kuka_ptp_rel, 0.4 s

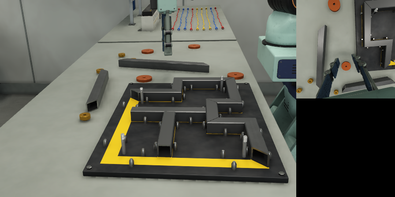R joints -24 14 -27 122 10 46 -19, 416 1 969, 0 1 -100, -18 98 1, 50. Torso joints 348. Base. Camera 328 1170 1251, 13 -92 -37, -99 -12 -5

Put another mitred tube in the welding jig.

PTP_REL {A1 10.49, A2 3.55, A3 -5.58, A4 -3.61, A5 4.05, A6 1.30, A7 0.40}
